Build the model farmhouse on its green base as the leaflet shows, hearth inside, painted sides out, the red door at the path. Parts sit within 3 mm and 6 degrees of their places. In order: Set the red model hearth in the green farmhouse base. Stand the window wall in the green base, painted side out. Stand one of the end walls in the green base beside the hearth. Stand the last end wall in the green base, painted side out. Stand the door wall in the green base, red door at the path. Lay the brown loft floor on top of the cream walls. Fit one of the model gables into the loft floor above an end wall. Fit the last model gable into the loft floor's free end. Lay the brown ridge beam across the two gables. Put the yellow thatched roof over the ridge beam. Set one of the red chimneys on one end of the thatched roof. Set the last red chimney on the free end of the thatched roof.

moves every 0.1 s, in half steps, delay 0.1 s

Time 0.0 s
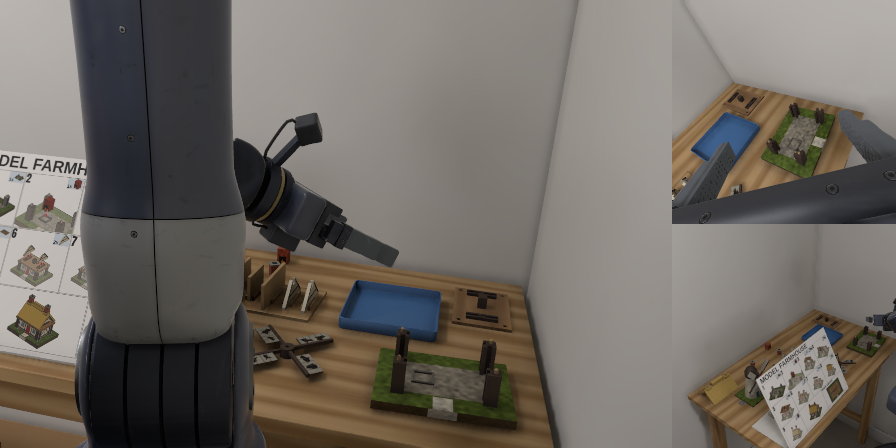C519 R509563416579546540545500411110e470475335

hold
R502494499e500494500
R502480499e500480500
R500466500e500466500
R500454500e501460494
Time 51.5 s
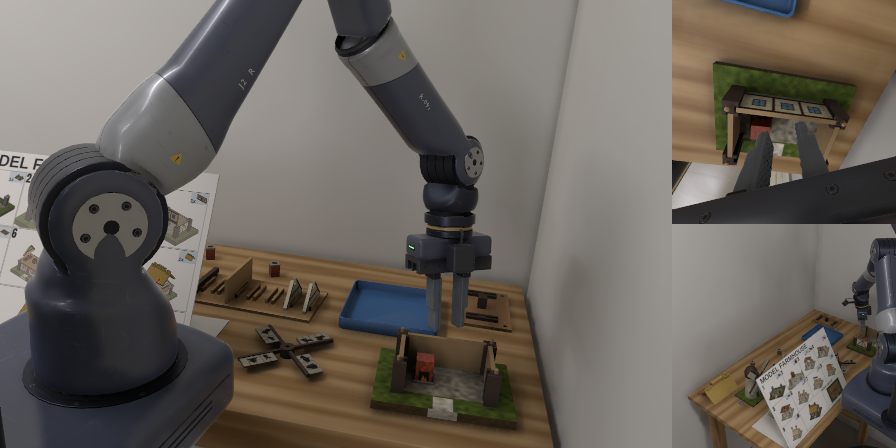C519 R540603440507598483593500536026e489480421

R459498529500464500500
R457498530500462500500
R458498532500462500500
R458500532500462500500
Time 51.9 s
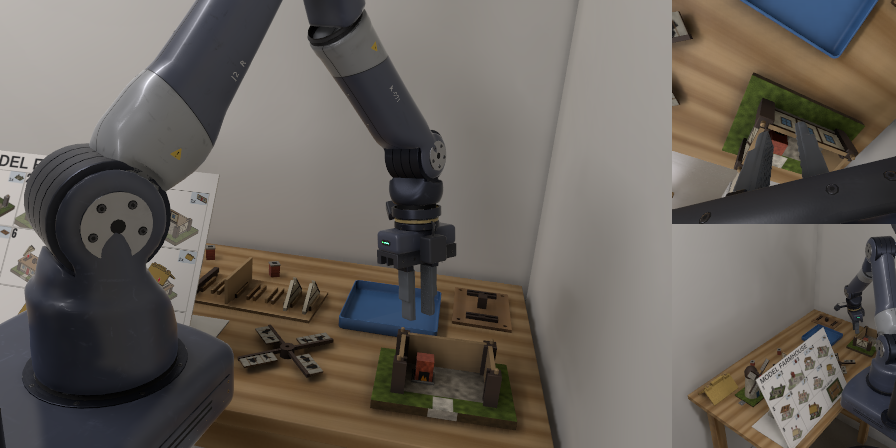C519 R532603446511598485581500558026e485478423

R457500530501462502500
R457498530501462502500
R459498529500464500500
R457500530502462499500
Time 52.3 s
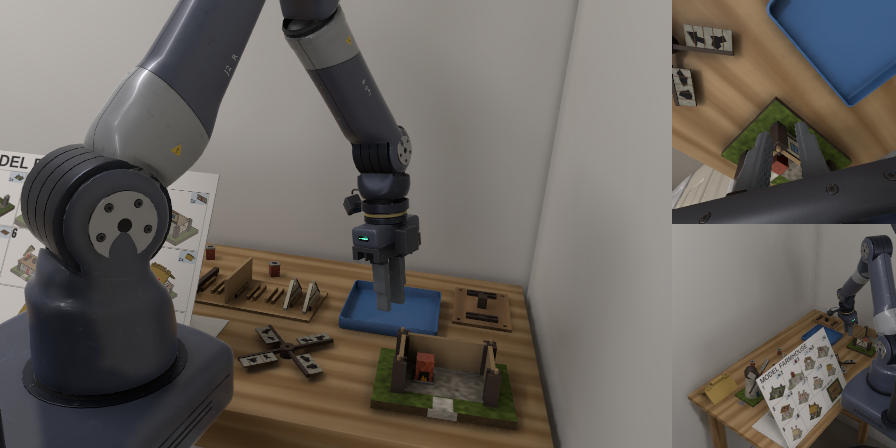C519 R523603453514598489561500579026e479476426

R456500531500462500500
R457498530500462500500
R458498532500462500500
R458498532501462502500
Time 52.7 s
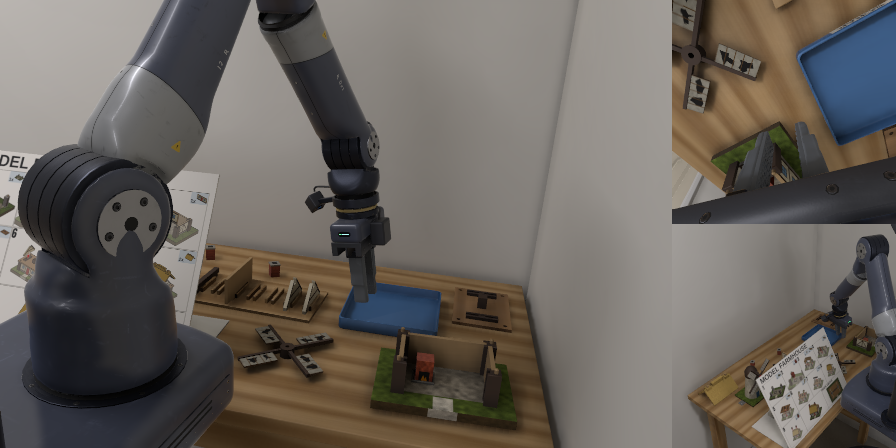C519 R514603460518598493536500593026e473475428

R456500531501462502500
R457500530500464500500
R457500530500462500500
R458498532500462500500
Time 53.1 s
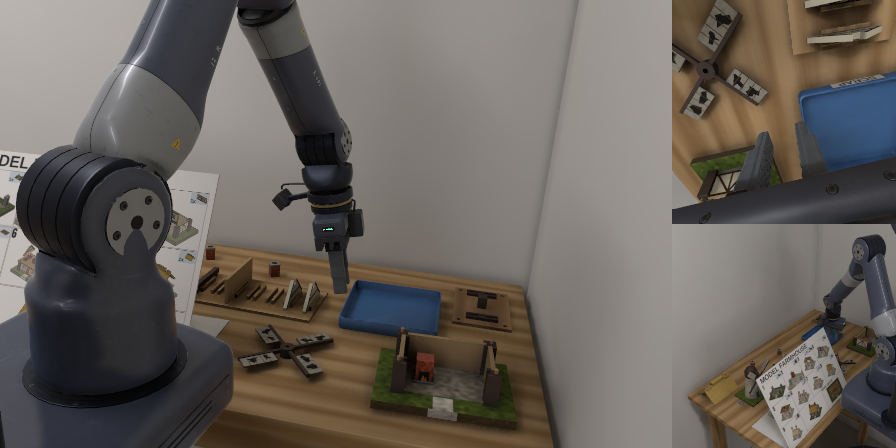C519 R504603467519598498508500600026e468474431

R457498530500462500500
R457498530501462502500
R457500530501462502500
R458500532500462500500
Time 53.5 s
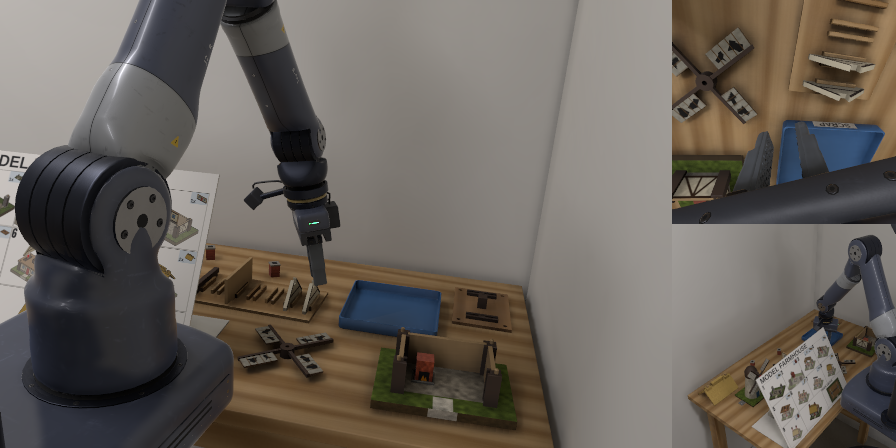C519 R495603475518598503479501598026e463474433

R456498531500462500500
R457498530500464500500
R457498530501464502500
R457500533501462502500
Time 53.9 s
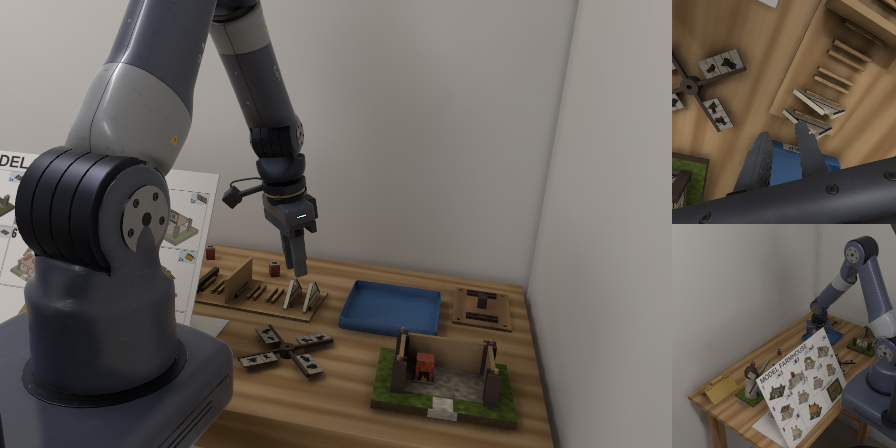C519 R485603482517598508452501588026e459474435

R456500531500460500500
R456500531500462500500
R457498530501464502500
R457498530501462502500
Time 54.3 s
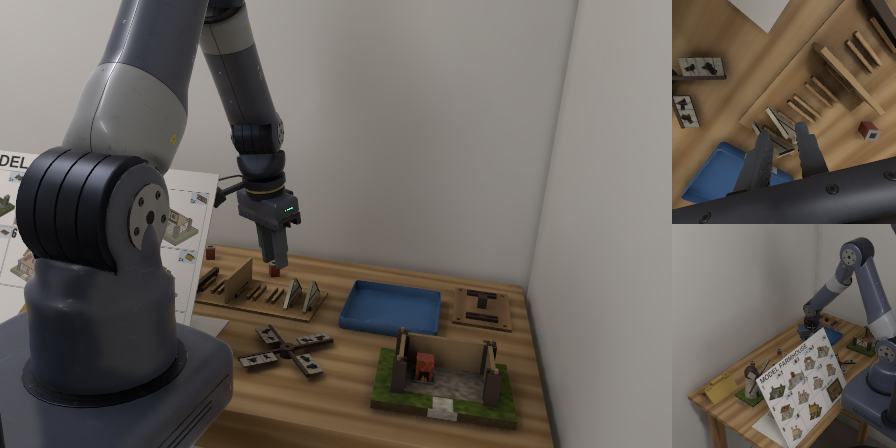C519 R474603490513598513427501568026e454475438

R456500528500462500500
R456500528500462500500
R457500530500462500500
R459502529501464502500
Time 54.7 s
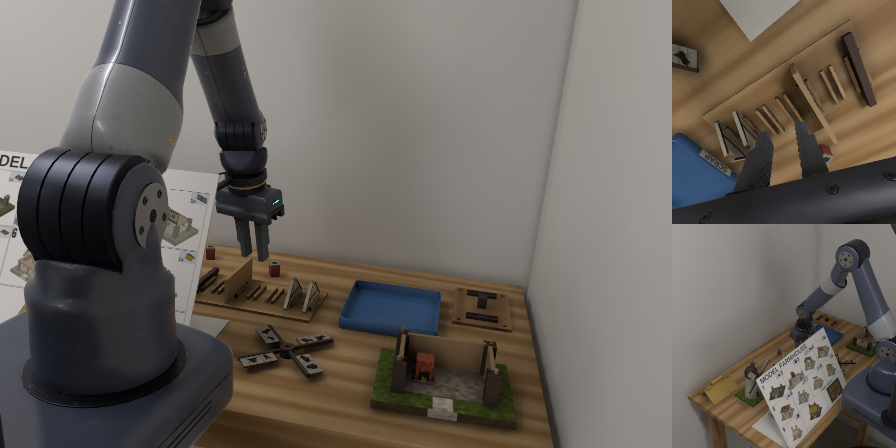C519 R466603496509598515412501547026e451475440

R468508524501472502500
R479514515500482500500
R490510506500490500500
hold
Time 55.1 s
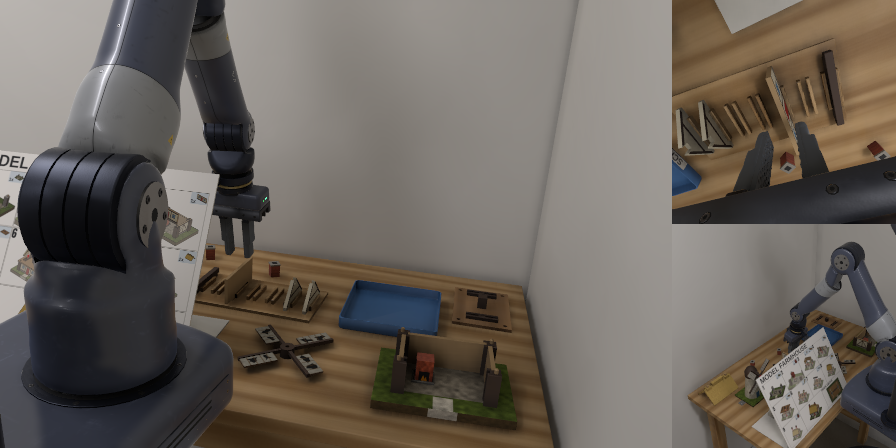C519 R459605501506598517404501528026e448478443

R502498499
hold
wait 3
R502500496
hold
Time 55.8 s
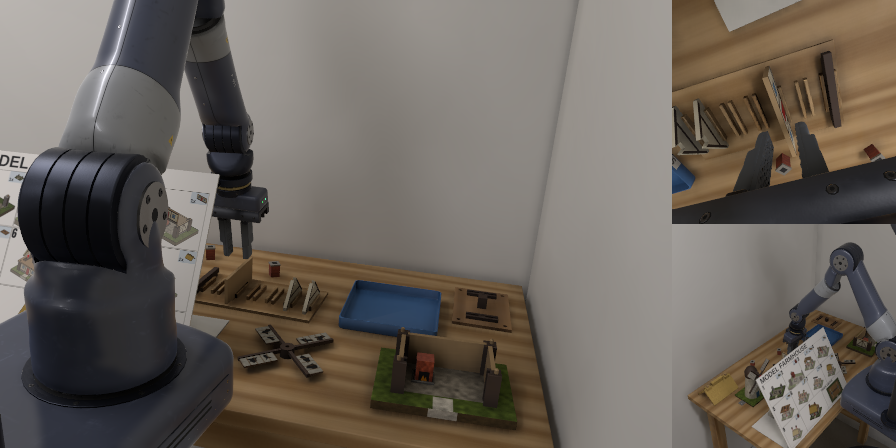C519 R459605502505598517403501526026e448478444

hold
hold
R502514499
R503530501
R504538502
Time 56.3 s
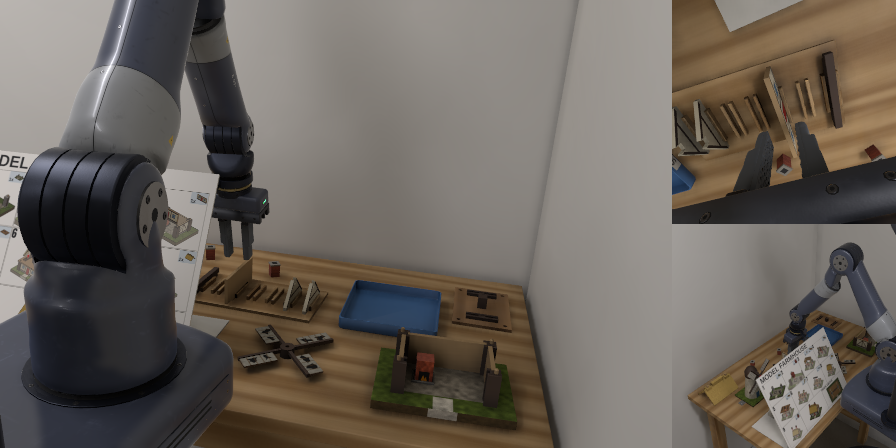C519 R459608501505598517403501526026e449480446

R504536502
R503536501
R501534502
R500520500
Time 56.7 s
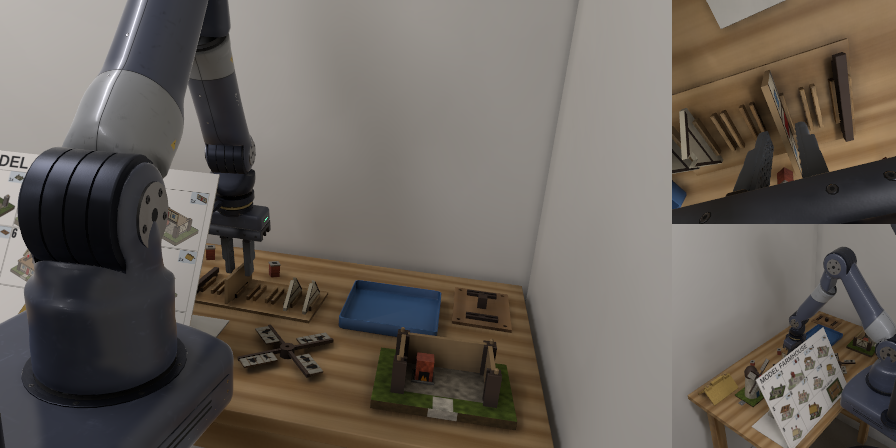C519 R459616502505598517403501526026e450485452

hold
hold
R501498497502500499474
hold
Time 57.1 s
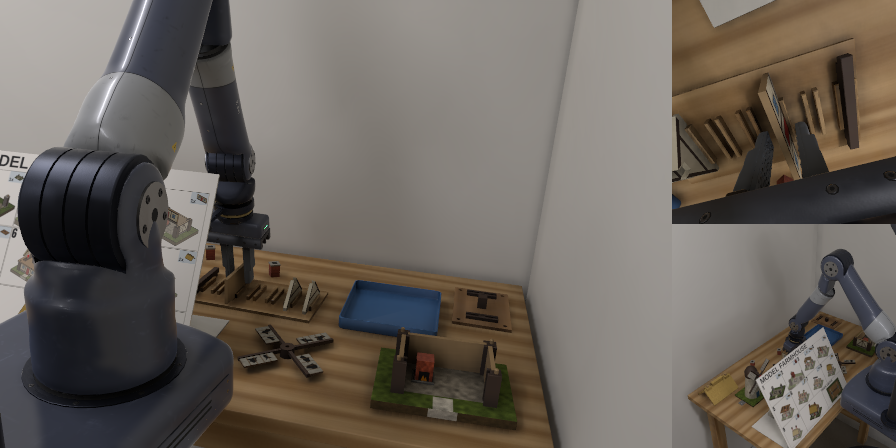C519 R459618502505598517403501526026e450486452

hold
hold
hold
hold
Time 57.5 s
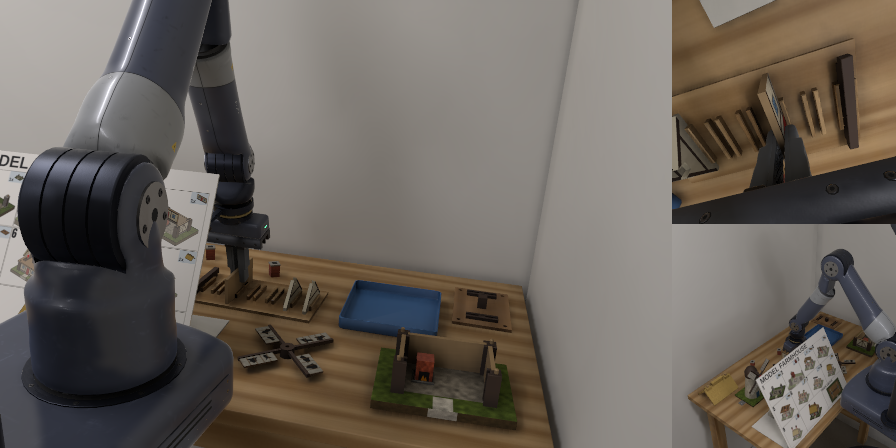C519 R459618502506598518403501526006e450485452

R501496497
R501482497
R505464497500498500500
R528456488500488500500
R557454478498478501500
